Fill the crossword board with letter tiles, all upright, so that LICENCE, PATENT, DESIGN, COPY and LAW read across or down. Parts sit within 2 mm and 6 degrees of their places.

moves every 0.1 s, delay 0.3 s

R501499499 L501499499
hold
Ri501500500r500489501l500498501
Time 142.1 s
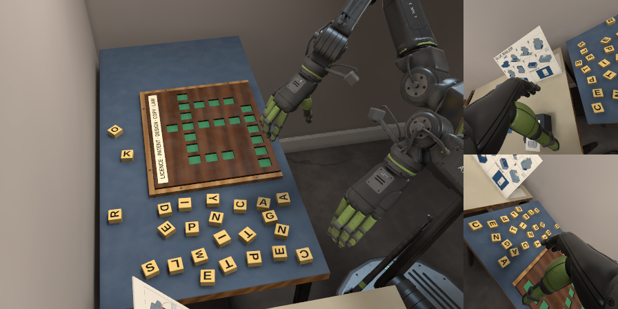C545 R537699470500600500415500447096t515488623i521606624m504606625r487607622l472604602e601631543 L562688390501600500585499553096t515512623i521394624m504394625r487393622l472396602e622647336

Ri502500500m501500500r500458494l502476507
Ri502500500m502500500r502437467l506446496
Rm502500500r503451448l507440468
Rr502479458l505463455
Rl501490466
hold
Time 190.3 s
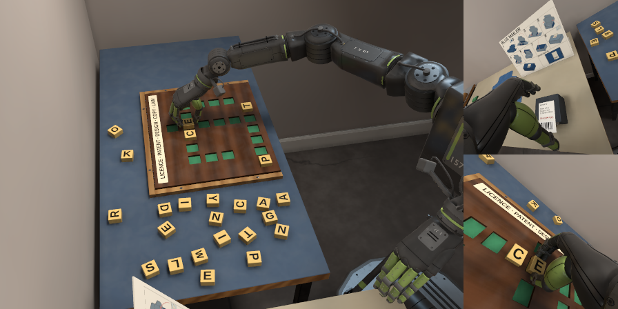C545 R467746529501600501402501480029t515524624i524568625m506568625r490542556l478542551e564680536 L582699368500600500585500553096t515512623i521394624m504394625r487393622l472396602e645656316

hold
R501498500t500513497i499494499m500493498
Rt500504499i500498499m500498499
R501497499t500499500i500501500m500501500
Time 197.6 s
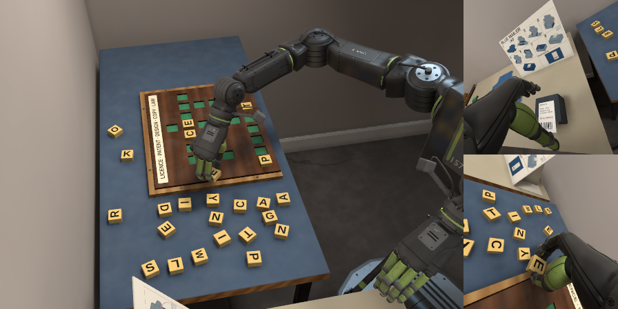C545 R491736474500600501455501411029t515526624i523570625m506570625r490543556l478542551e563679535 L582699368500600500585500553096t515512623i521394624m504394625r487393622l472396602e645656316

R537501570501474499500
R540505569501474499500
R539509563501476499500
R532513549501482499500e511497507
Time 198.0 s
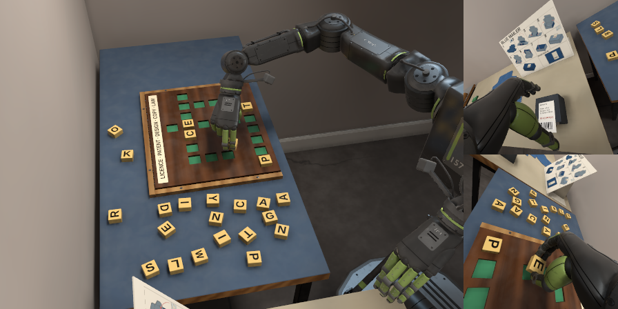C545 R505736504500600501490501401029t515526624i523570625m506570625r490543556l478542550e575674545 L582699368500600500585500553096t515512623i521394624m504394625r487393622l472396602e645656316

R522515531501488499500e505501504
R512513515501493499500e500504501
R505508505e497502498
R502505500
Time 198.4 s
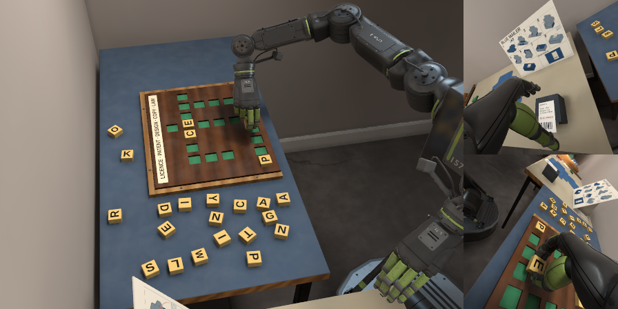C545 R517740524500600501515501401029t515526624i523570625m506570625r490543556l478542550e580671548 L582700368500600500585500553096t515512623i521394624m504394625r487393622l472396602e645657316

R501501499
hold
hold
hold
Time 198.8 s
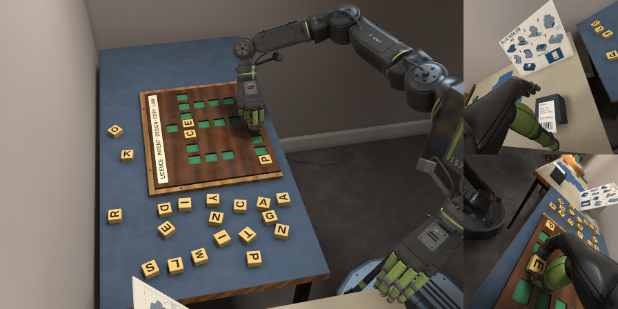C545 R519744527500600502519502402029t515526624i523570625m506570625r490543556l478542550e580672548 L582700368500600500585500553096t515512623i521394624m504394625r487393622l472396602e645656316

hold
R501498498
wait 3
R502500500
R502502500500499500500
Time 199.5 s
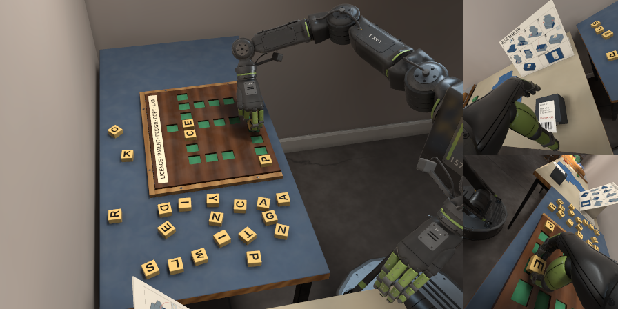C545 R519744526501600502519502402029t515526624i523570625m506570625r490543556l478542550e580672548 L582699368500600500585500553096t515512623i521394624m504394625r487393622l472396602e645656316

R501504500
R501505500
R501505500
R501504499
hold
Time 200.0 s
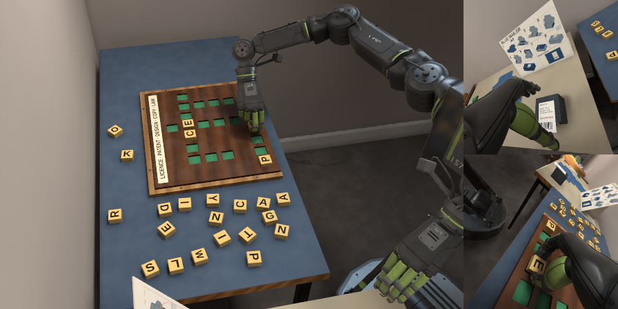C545 R519745526501600502520502402029t515526624i523570625m506570625r490543556l478542550e580672548 L582699368500600500585500553096t515512623i521394624m504394625r487393622l472396602e645656316

hold
R501499500
hold
Rt500512497i500494499m500494498
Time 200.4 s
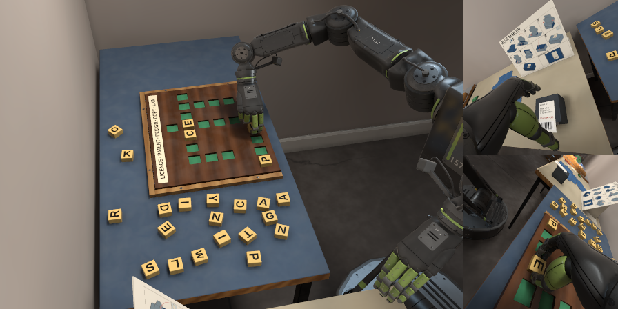C545 R519747526501600502520502402029t515526624i523570625m506570625r490543556l478542550e579673548 L582699368500600500585500553096t515512623i521394624m504394625r487393622l472396602e645656316

R501498500t500504499i500498499m500498499
R501497500t500499500i500501500m500501500
R501496500t500497500i500503500m500503500
R501495499t500495500i500505500m500505500
R501490499t500494500i500505500m500505500r500498504l500499503
R501485497500499500500t500496500i500503500m500503500r500499504
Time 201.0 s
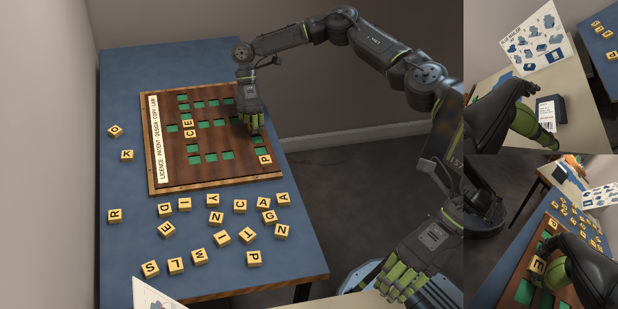C545 R519747527501600502520502402032t515524624i524570625m506570625r490543556l478542550e579673548 L582699368500600500585500553096t515512623i521394624m504394625r487393622l472396602e645656316

R501481487500498500500r500498507l501498506
R500482473500496500500r500499504l501499503
R498487457500493500500r500500503
R496493444500491500500r500500502l500500502
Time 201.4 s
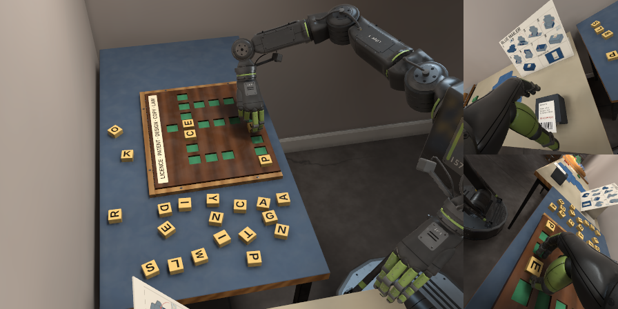C545 R519743526501600502520502402043t515518624i524576625m506576625r490542559l478541553e580672548 L582699368500600500585500553096t515512623i521394624m504394625r487393622l472396602e645656316

R495497438500490500500r500500502
R495498437500490500500r500500502
R496498437500490500500r500500502l500500502
R496498437499490500500
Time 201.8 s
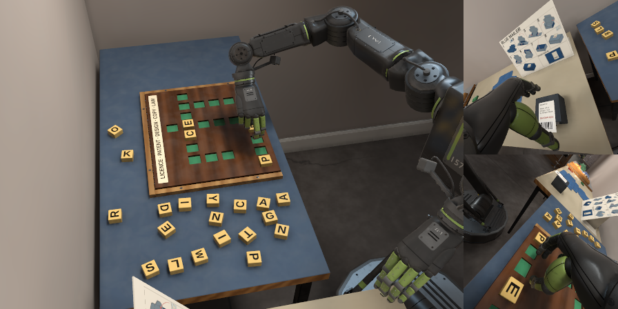C545 R517738509500600502529501404043t515518624i524576625m506576625r490541563l479540556e577673546 L582699368500600500585500553096t515512623i521394624m504394625r487393622l472396602e645656316

R496498437499490500500r500499501e469509470
R496498437500490501500
R496498436500490501500l501500500
R496500436500490500500
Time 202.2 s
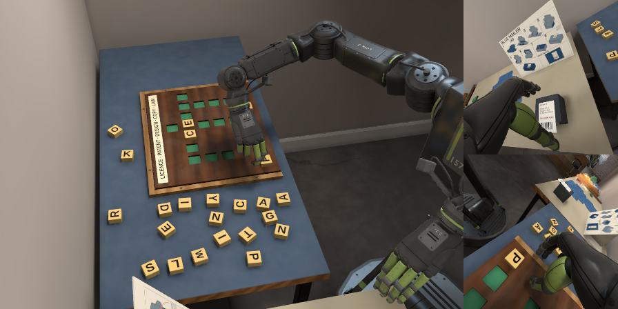C545 R515738482501600502543501410043t515518624i524576625m506576625r490541566l478539559e565679537 L582700368500600500585500553096t515512623i521394624m504394625r487393622l472396602e645656316

R496501437499490500500
R496504438499490501500
R497506445500491501500
R497507454500493500500
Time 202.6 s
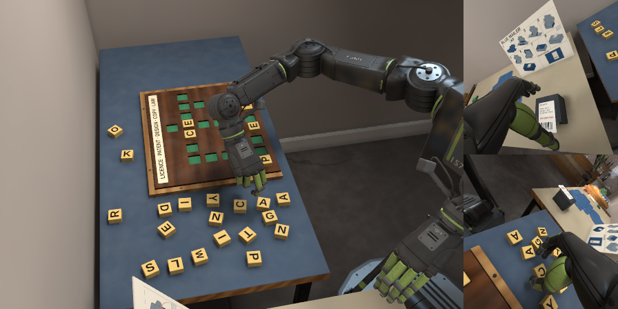C545 R512739454501600502556501417043t515518624i524576625m506576625r490540566l479539559e551683520 L582700368500600500585500553096t515512623i521394624m504394625r487393622l472396602e645656316

R499506472500496500500e493502471
R500505487500498501500
hold
R501500500
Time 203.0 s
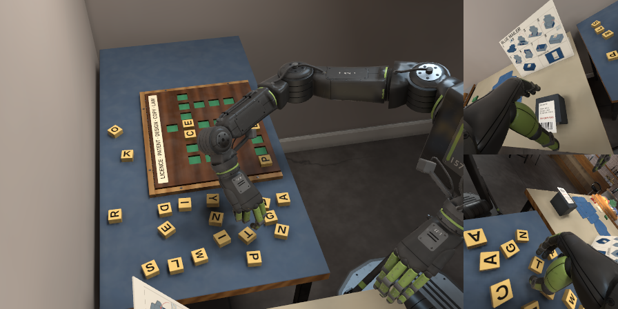C545 R510741430501600502567501426043t515518624i524576625m506576625r490540566l479539559e543687498 L582700368500600500585500553096t515512623i521394624m504394625r487393622l472396602e645656316

hold
hold
R503504497
R504509496
